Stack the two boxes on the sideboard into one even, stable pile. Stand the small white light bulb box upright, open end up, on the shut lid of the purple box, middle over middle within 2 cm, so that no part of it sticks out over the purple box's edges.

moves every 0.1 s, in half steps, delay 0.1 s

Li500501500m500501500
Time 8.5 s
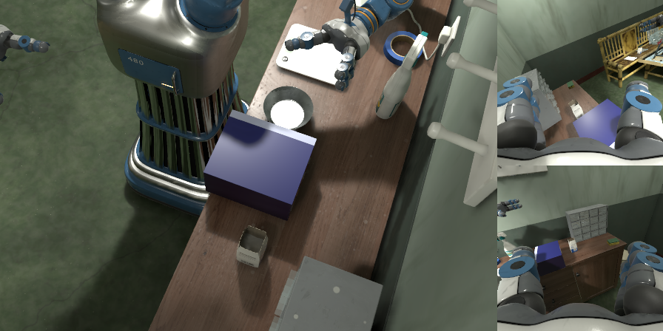C565 R385733413576507435435520427114t500428616i515570617m485570617e358669495 L540722414426507434436523574114t500572616i515429617m485429617e560694520

L497510491502498499500t500495500i500505500m500505500
L489528474508494497500i500505500m500505500
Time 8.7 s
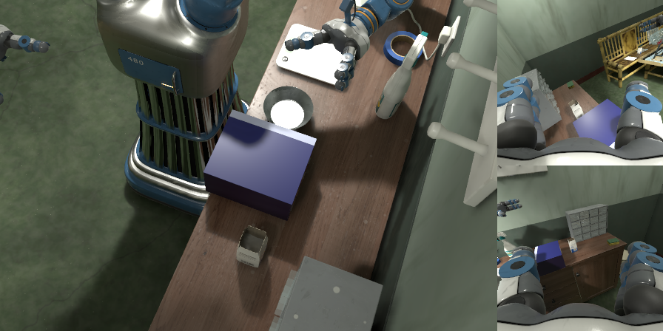C565 R385733413576507435435520427114t500428616i515570617m485570617e358669495 L540723413426507433436523573114t500571616i515431618m485431618e560694520

L479546454513490495500t500495500i500505500m500505500
L472560440519486493500t500496500i500504500m500504500
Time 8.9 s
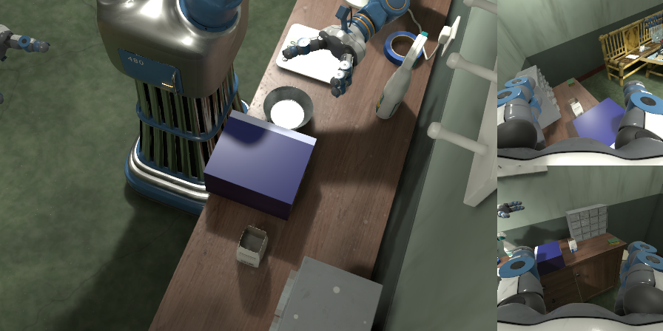C565 R385733413576507435435520427114t500428616i515570617m485570617e358669495 L538726410428510432435521572111t500568616i515434618m485434618e561694519

L469566433523482494500t500498501i500502501m500502501
L468568429527478492500t500493502i500505501m500505501
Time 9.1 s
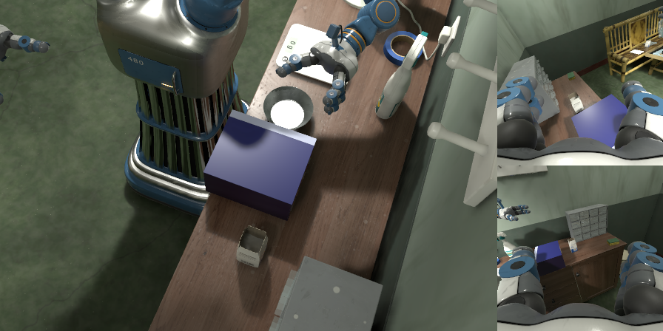C565 R384733413576507435435520427114t500428616i515570617m485570617e358669495 L534735401433519428430516569106t500565616i515437618m485437618e564693511

L468568429530478489500t500499500i500501500m500501500
L468566431530478489500t500496501i500503501m500503501
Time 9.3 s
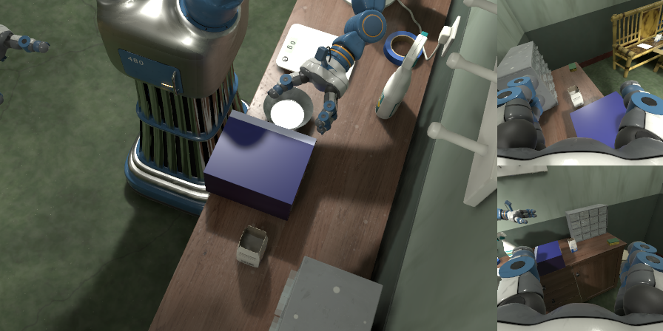C565 R385733413576507435435520427114t500428616i515570617m485570617e358669495 L530743393440530426425512565101t500562617i515439618m485439618e566692503

L469566433530476489500t500493501i500505501m500505501
L472564434531476491500t500501499i500499499m500499499
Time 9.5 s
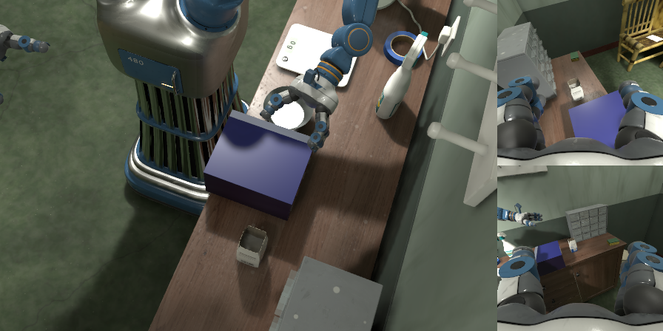C565 R384733413576507435435520427114t500428616i515570617m485570617e358669495 L527750386448540425420507560098t500561618i515440619m485440619e567691493

L469564433531476491500t500499500i500501500m500501500
L468566431530476489500t500505498i500497498m500497498
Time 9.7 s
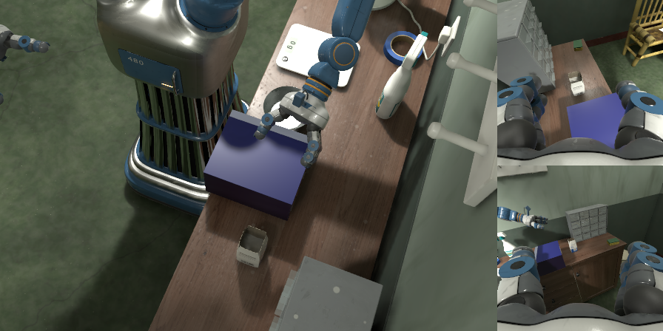C565 R385733413576507435435520427114t500428616i515570617m485570617e358669495 L525755380453547425417504555097t500560617i515440619m485440619e567690488

L470570430528476490500
L470574430528478490500
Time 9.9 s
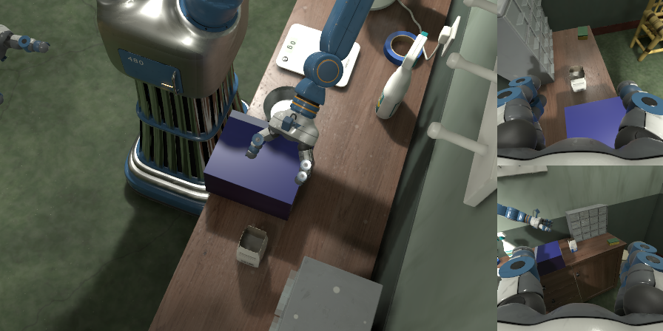C565 R384733413576507435435520427114t500428616i515570617m485570617e358669495 L520765371464559428411501546100t500563617i515439618m485439618e566691470

L472574434524480491500i500498500m500498500
L474570441521484492500
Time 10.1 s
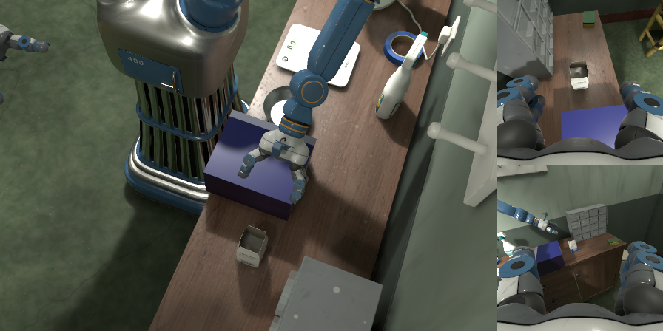C565 R385733413576507435435520427114t500428616i515570617m485570617e358669495 L518771365469565431409501541102t500564616i515438617m485438617e564691463

L480562456515490495500e483538425
L487548471e499546456
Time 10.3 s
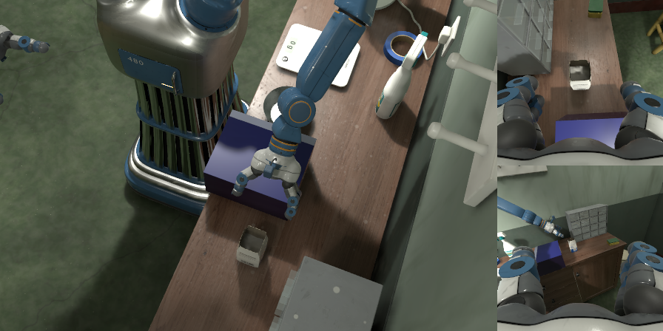C565 R384733413576507435435520427114t500428616i515570617m485570617e358669495 L514780358475571435407500536104t500564616i515437617m485437617e561696448

L495530485502498499500e505536479
L499512496e504514492
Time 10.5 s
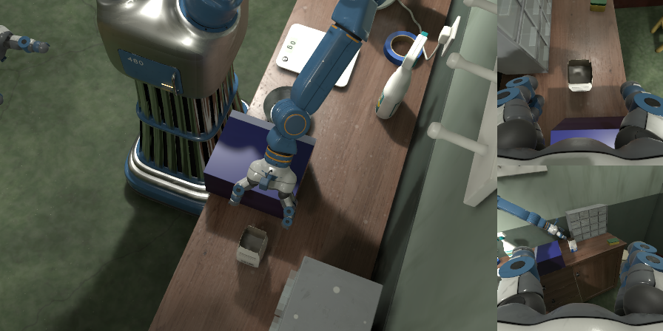C565 R385733413576507435435520427114t500428616i515570617m485570617e358669495 L514784356475572435406500535104t500564616i515437618m485437618e561700445

Le502502499
L498498501
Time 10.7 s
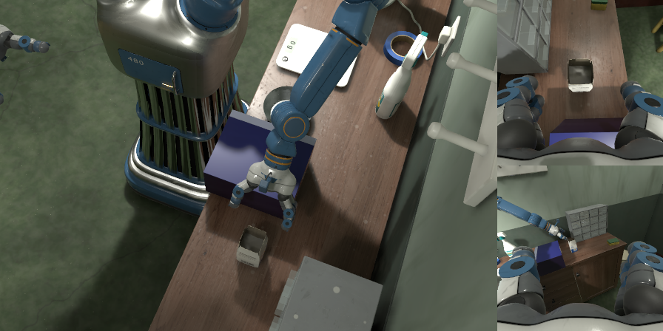C565 R385733413576507435435520427114t500428616i515570617m485570617e358669495 L514784356476572435406500535104t500564616i515437618m485437618e561701445

Lt500499500
L499508496t500494500i500506500m500506500
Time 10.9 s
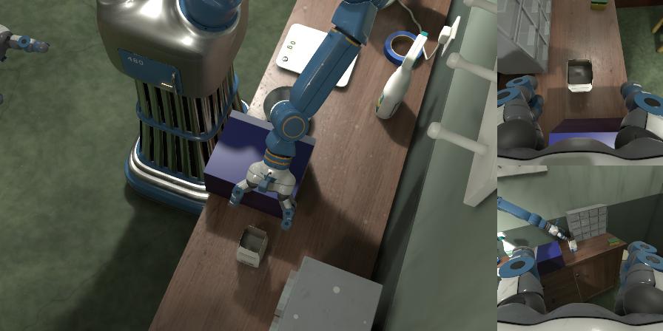C565 R384733413576507435435520427114t500428616i515570617m485570617e358669495 L514784356476572435406500535104t500564616i515437618m485437618e561701445

L498524490502500499500t500488500i500511500m500511500
L495542481506500498500i500511500m500511500
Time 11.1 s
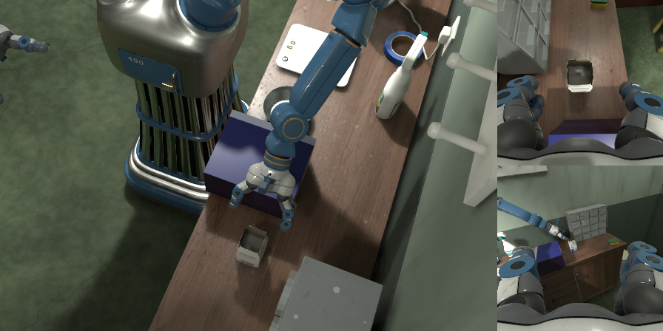C565 R384733413576507435435520427114t500428616i515570617m485570617e358669495 L513786355476572435406500535098t500561616i515440618m485440618e561702444

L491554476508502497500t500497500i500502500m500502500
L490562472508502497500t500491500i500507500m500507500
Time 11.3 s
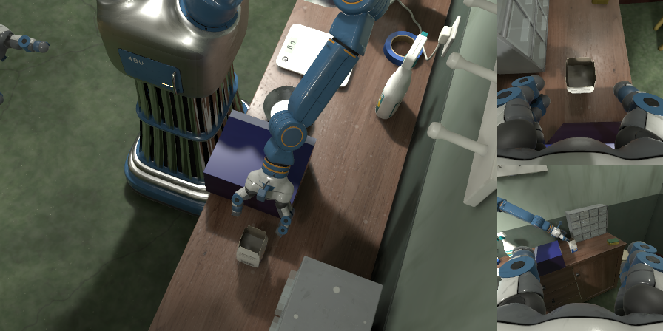C565 R385733413576507435435520427114t500428616i515570617m485570617e358669495 L513791353476574437406500535085t500554616i515446618m485446618e560704441

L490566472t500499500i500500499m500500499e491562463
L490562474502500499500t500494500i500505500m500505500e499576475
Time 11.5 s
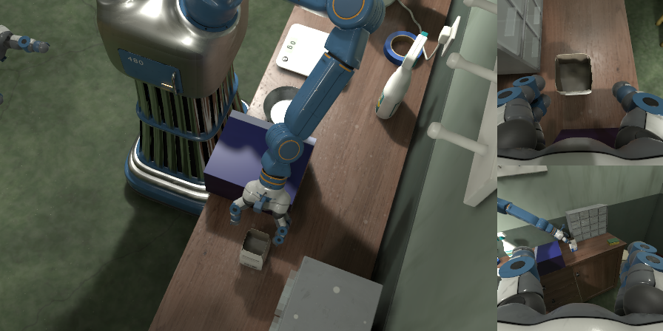C565 R384733413576507435435520427114t500428616i515570617m485570617e358669495 L512798349476576439407500536081t500552616i516448618m485448618e558708436

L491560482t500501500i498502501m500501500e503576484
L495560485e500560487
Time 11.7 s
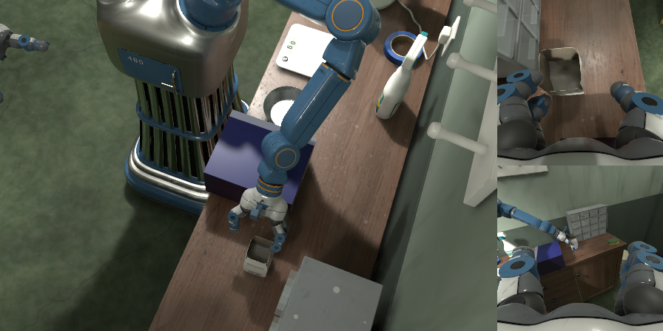C565 R384733414576507435435520427114t500428616i515570617m485570617e358669495 L511801347478575437407503536079t500550616i526447615m486449617e559716433

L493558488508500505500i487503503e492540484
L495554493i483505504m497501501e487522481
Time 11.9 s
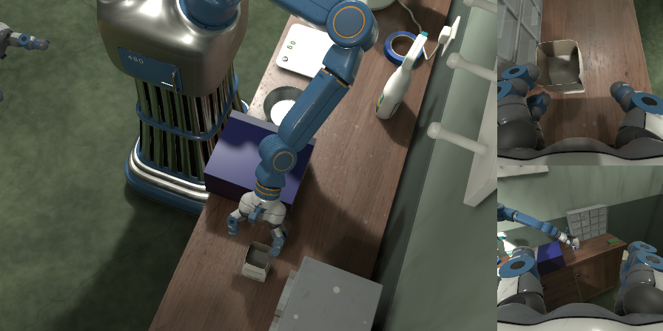C565 R384733414576507435435520426114t500428616i515570617m485570617e358669495 L510803345480574435407506535081t500551616i531446614m489448616e559724433

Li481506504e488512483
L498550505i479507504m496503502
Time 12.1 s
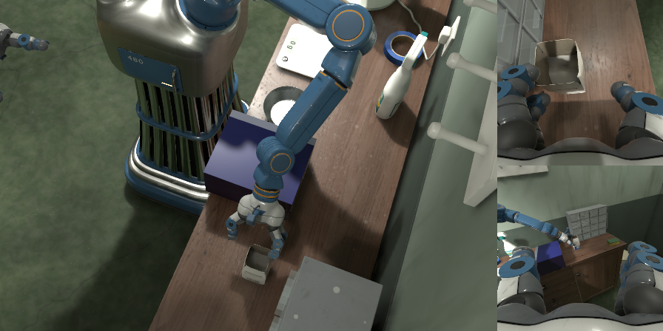C565 R384733414576507435435520427114t500428616i515570617m485570617e358670495 L510803344481573434407508535082t500551616i531445614m489448616e559725433

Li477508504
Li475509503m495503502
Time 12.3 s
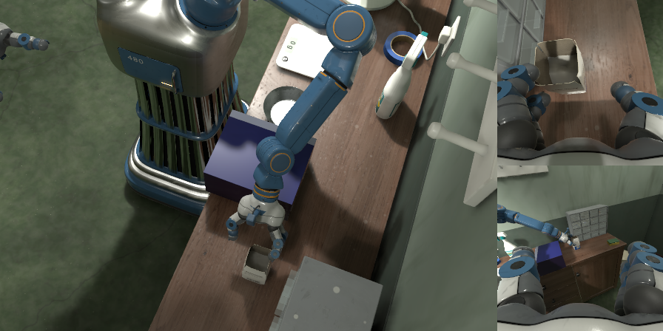C565 R384733414576507435435520426114t500428616i515570617m485570617e358669495 L510803344482573434407508535082t500552616i531445615m489448616e560726433

Lt500502500i473509503m495502502
L496536506t500507500i471503503m494495502
L496512506t500512500i469495503m494488502
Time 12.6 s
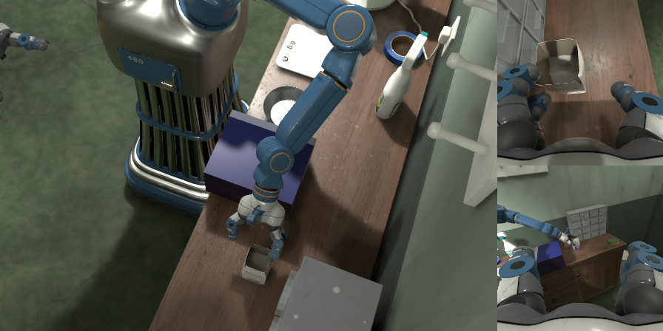C565 R384733414576507435435520426114t500428616i515570617m485570617e358669495 L510803344482573434407508535081t500552616i531446615m489449617e560726433

L498482507512502515500i468494502m493486501e499462504
L503450509503500514500i470495499m497490499e513462525
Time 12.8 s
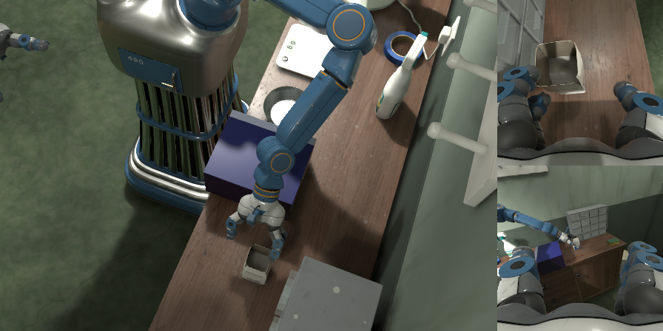C565 R384733413576507435435520427114t500428616i515570617m485570617e358670495 L510802344480574435407506535090t500557616i527443617m485445618e559723433

L512432515493498515500i476498498m501497499e526470544
L523430515484496514500m502501499e536490557
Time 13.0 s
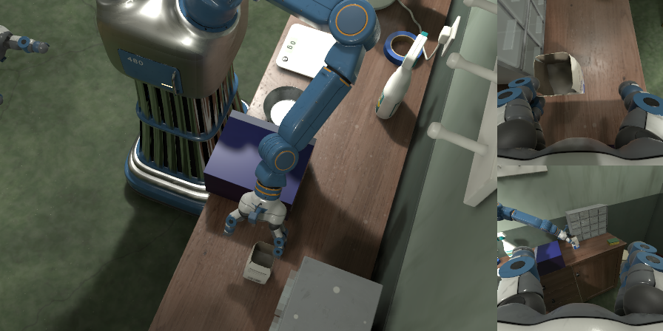C565 R384733413576507435435520427114t500428616i515570617m485570617e358669495 L510797344478573435407504535102t500563616i508438618m482436618e561720436

L533450514481496511500i506499500e536508559
L536480510486498507500i511500501e528514547
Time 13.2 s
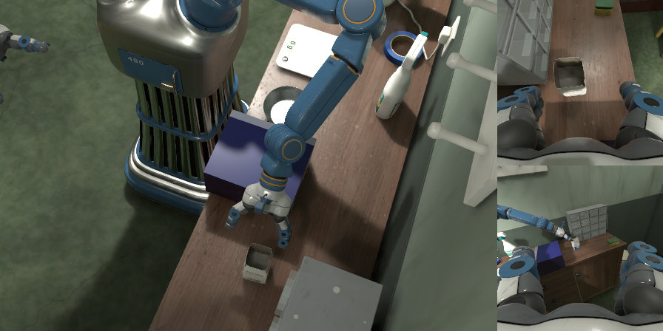C565 R385733413576507435435520426114t500428616i515570617m485570617e358669495 L513789346476568431406501534104t500563616i500438617m482436618e565719442

L528494507491500505500i511500500e517512530
L514500503m502500500e507504512
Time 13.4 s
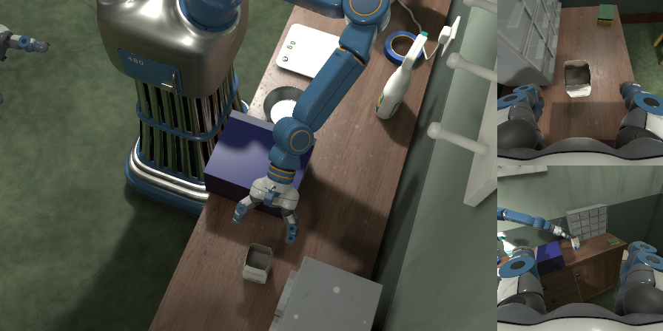C565 R385733413576507435435520427114t500428616i515570617m485570617e358669495 L517787347474562426406500533103t500564616i507438618m484437617e569721448

Li506499500e501500502
L500500500i504499500
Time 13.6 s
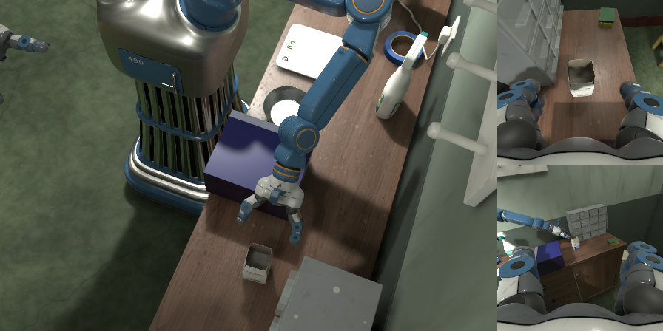C565 R385733413576507435435520427114t500428616i515570617m485570617e358669495 L518787347473561426406500533103t500564616i511438618m484438617e569721448

hold
L499510496500498500500t500495500i501506500m500506500
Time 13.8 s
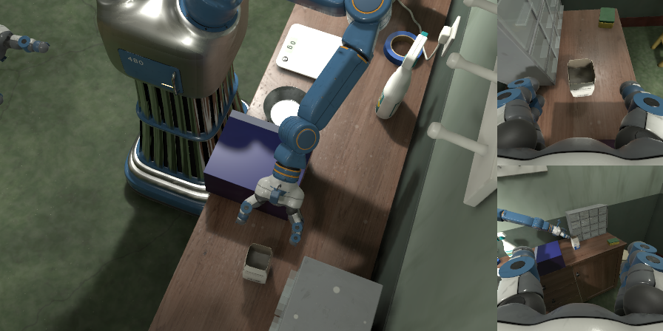C565 R384733413576507435435520427114t500428616i515570617m485570617e358669495 L518787347474561426406500533103t500564616i514437618m485437617e569721448

L494524489502498499500t500489500i501511500m500512500
L489540481505496496500i501511500
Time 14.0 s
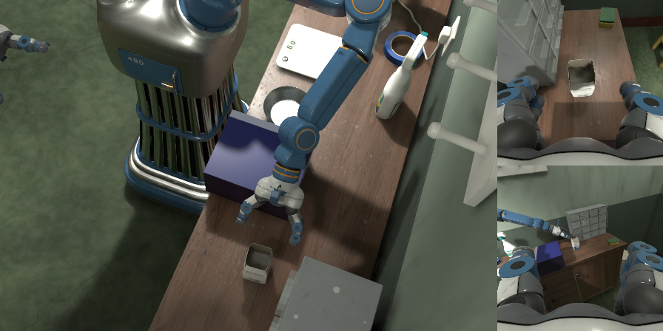C565 R385733413576507435435520427114t500428616i515570617m485570617e358669495 L518788347474562426405499533098t500561616i515440618m485440618e568723447

L486552473507496495500t500498500i500501500m500502500
L488560468508496497500t500491500i500506500m500507500
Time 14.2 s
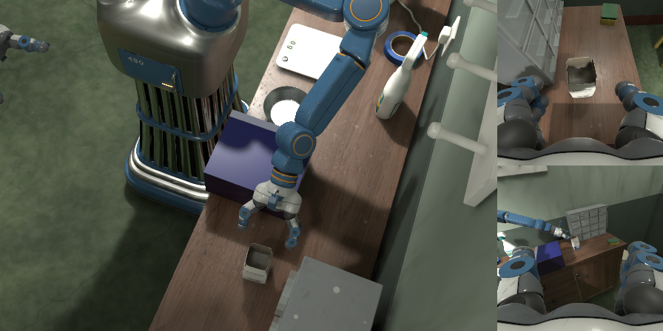C565 R384733413576507435435520427114t500428616i515570617m485570617e358669495 L516793344476564427405500531085t500555616i515447618m485447617e566727442

L488564466506496498500t500497500i500503500m500502500
L489558470504498499500t500495500i500504500m500505500
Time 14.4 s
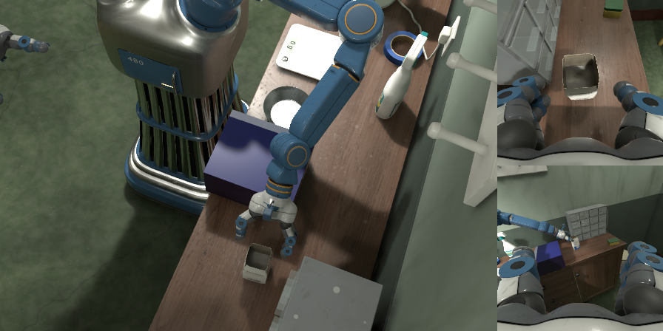C565 R384733413576507435435520427114t500428616i515570617m485570617e358669495 L515798341477565428405500530085t500554616i515446618m485447618e565729440

L491548476t500501500i500501500m500500499
L493536481m500499500
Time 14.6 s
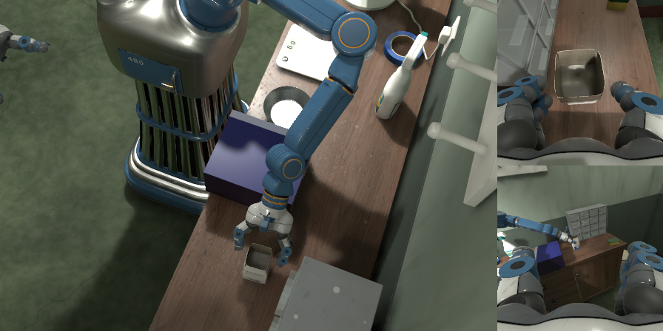C565 R384733413576507435435520427114t500428616i515570617m485570617e358669495 L514805338478567429404500530079t500551616i515449618m485450618e562734436

L495524487m500499500
L500514494t500501499
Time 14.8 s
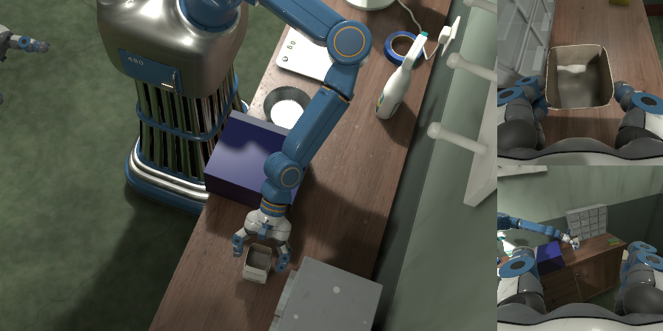C565 R384733413576507435435520427114t500428616i515570617m485570617e358669495 L513810335478567429404500530079t500552617i515449618m485450617e559739433

hold
L500500500
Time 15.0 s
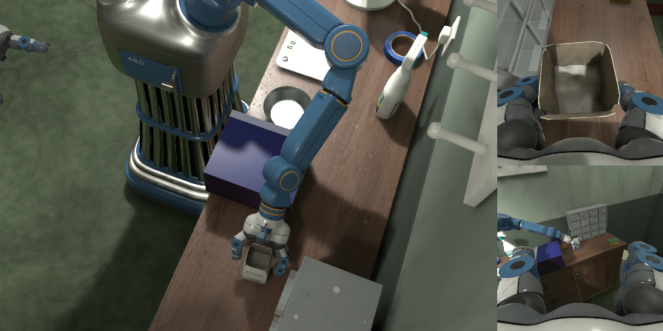C565 R384733413576507435435520427114t500428616i515570617m485570617e358669495 L513811335478567429404500530080t500552616i515449618m485449617e559739433

hold
Lt500499500m500501500
Lt500494500i500504499m500505500
hold
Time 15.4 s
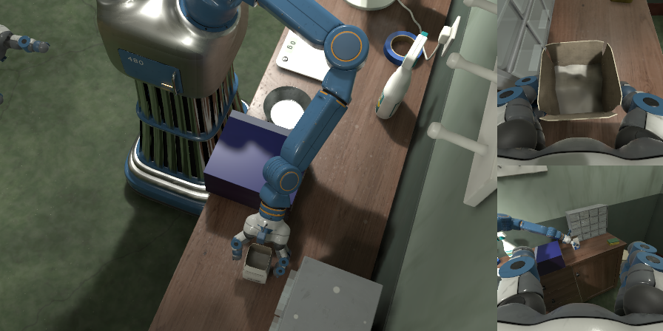C565 R384733413576507435435520427114t500428616i515570617m485570617e358669495 L513811334478567429404500530080t500552616i515449618m485450617e559739433

Lt500494500i500504500m500505500
Lt500495500i500505500m500505500
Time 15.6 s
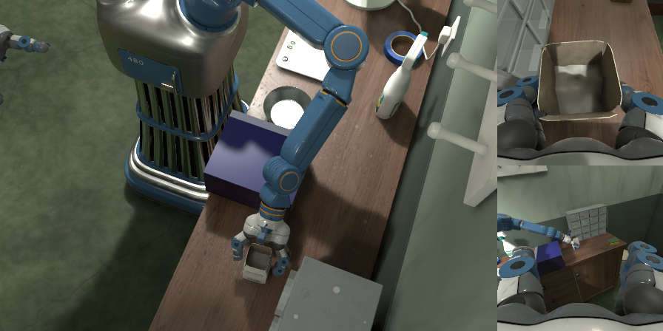C565 R384733413576507435435520427114t500428616i515570617m485570617e358669495 L513811334478567429404500529072t500548616i515452617m485453617e559739433

Lt500495500i500505500m500505500
Lt500495500i500505500m500505500
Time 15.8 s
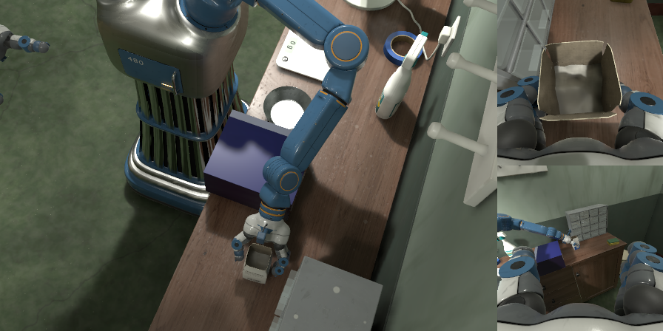C565 R384733413576507435435520427114t500428616i515570617m485570617e358669495 L513811334478567429404500530069t500546616i515454617m485455617e559739433

Lt500495500i500505500m500505500
Lt500495500i500505500m500505500
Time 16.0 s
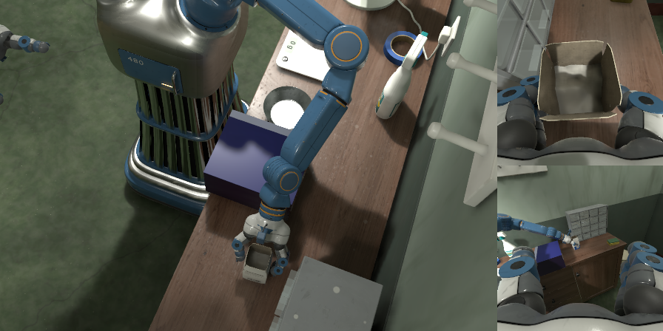C565 R384733413576507435435520427114t500428616i515570617m485570617e358669495 L513811334478567429404500530063t500543616i515456617m485457617e559739433

Lt500498500i500505500m500505500
Lt500499500i500501500m500501500
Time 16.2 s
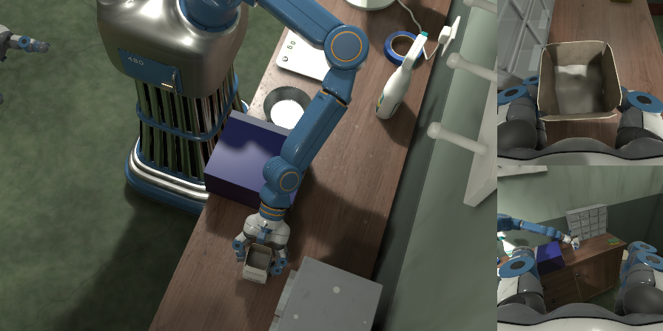C565 R384733413576507435435520427114t500428616i515570617m485570617e358669495 L513811334478567429404500530059t500541616i515459617m485460618e559739433

Lt500497500i500502500m500502500
hold
L501490502t500496500
L501474502t500496499m500503499
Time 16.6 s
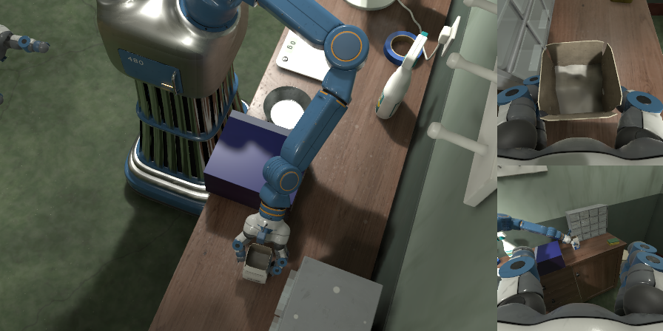C565 R384733413576507435435520427114t500428616i515570617m485570617e358669495 L513811335478567429404500530059t500541616i515459617m485460618e559739433

L500452506500498500500
L500434513500494500500
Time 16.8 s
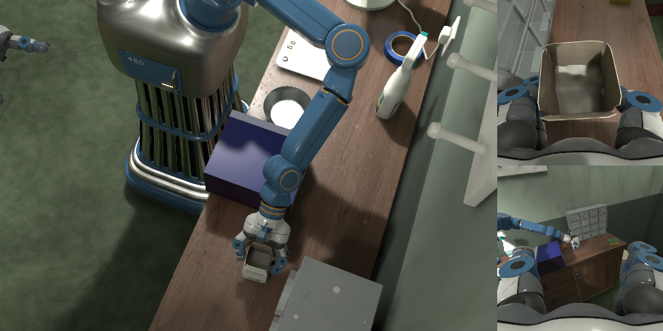C565 R385733413576507435435520427114t500428616i515570617m485570617e358669495 L513809335478567429404500529058t500541616i515459617m485460618e559737433

L499426520500486500500
L499424528500474500500
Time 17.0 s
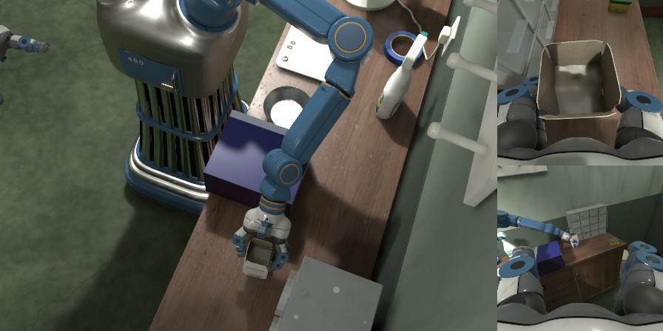C565 R384733413576507435435520427114t500428616i515570617m485570617e358669495 L513802336480567428404500527058t500540616i515459618m485460617e561732434

L500428534500466500500
L500436534500466500500
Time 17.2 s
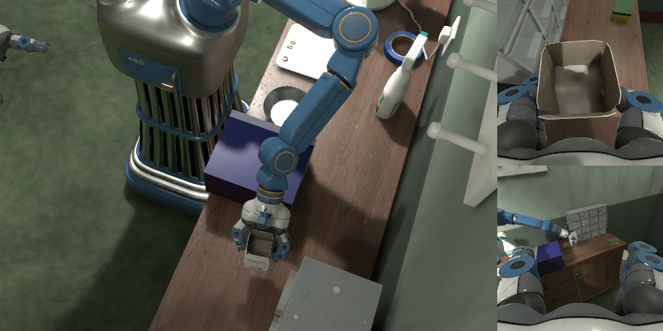C565 R384733413576507435435520427114t500428616i515570617m485570617e358669495 L513794339486567427402500518058t500540616i515459618m485460617e563729437

L499444539500466500500
L499450543500466500500
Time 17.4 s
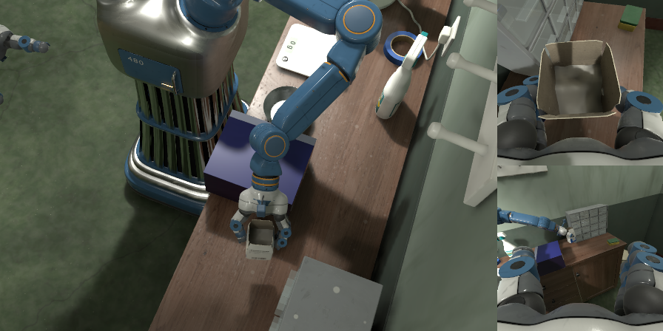C565 R384733413576507435435520427114t500428616i515570617m485570617e358669495 L513785344498567426400500502058t500540616i515459618m485460617e564726439

L500454547500466500500
L499458551500468500500
